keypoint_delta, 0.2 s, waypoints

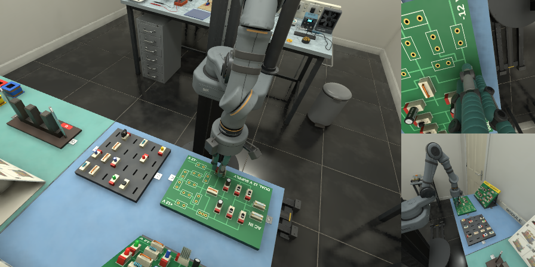R 120 623 416, 0 100 0, -11 0 99, 19. Base. Camera 1466, 7 73 68, 100 -9 0

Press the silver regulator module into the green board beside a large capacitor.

R500510500497500519502500481 B500500500
